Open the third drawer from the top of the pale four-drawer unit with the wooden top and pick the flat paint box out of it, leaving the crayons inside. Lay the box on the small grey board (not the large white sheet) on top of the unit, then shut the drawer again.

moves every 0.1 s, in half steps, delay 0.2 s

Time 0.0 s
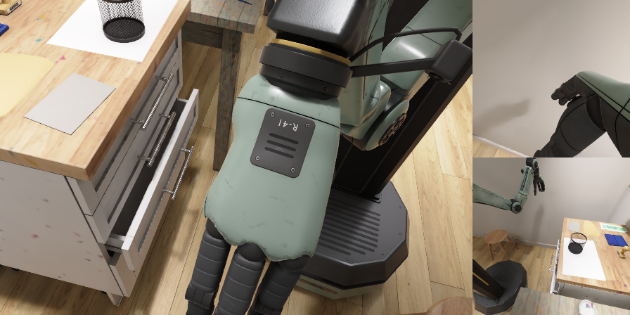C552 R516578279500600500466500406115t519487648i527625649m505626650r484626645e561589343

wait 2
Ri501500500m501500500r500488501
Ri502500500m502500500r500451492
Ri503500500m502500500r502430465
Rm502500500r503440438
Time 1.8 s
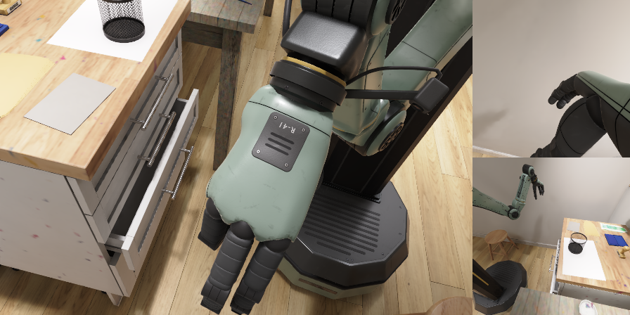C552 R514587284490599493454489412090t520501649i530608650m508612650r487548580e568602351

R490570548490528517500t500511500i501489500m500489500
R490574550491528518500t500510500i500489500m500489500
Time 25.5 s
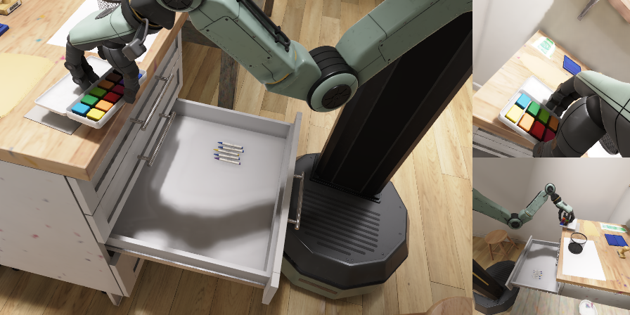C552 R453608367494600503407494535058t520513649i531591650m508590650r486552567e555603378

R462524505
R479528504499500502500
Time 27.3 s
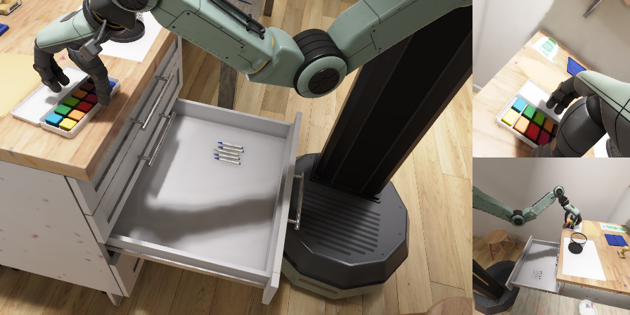C552 R442610369495600502406495535075t520506649i531599650m508600650r486550571e548596379

R567496482510502518500t500502500r500500504
R578510479511504521500r500500503
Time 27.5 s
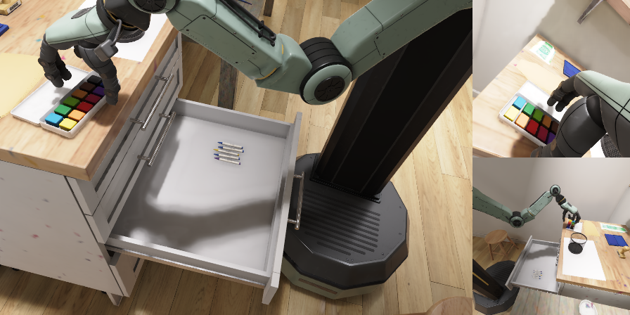C552 R447607367490599504407489535080t520505649i531604650m508604649r487548576e551599378

R583520478511504521500
R589532477510504518500
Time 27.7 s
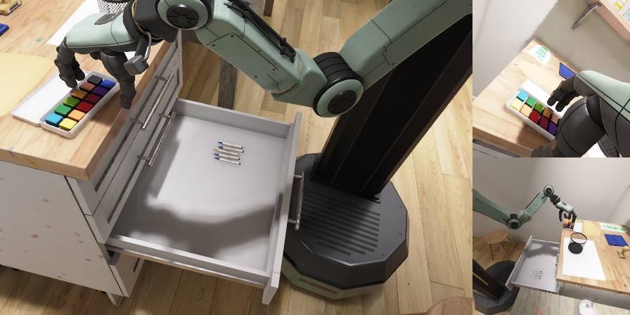C552 R454607365482598508409480536079t520506649i531604650m508605649r487548578e558605377

R593540477510506518500
R595550478510504518500
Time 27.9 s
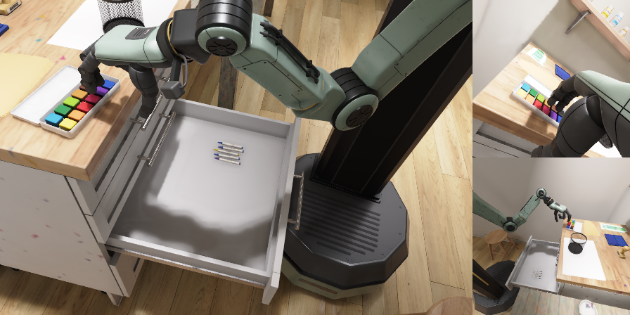C552 R464610363474596512411472536079t520507649i531604650m508605649r487548579e568613376

R592556479510504518500
R591560481510504518500
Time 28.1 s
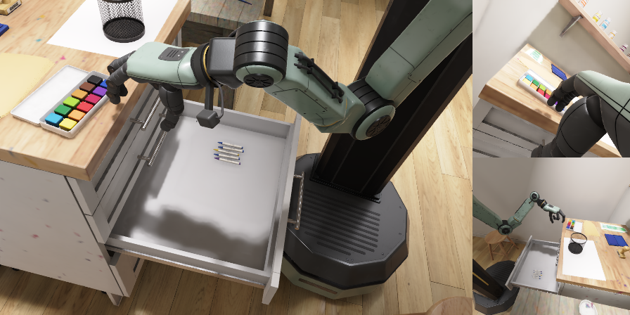C552 R476616360466593517415462536079t520507649i531604650m508605649r487548579e586622377

R590562480510502515500
R589566481510502515500
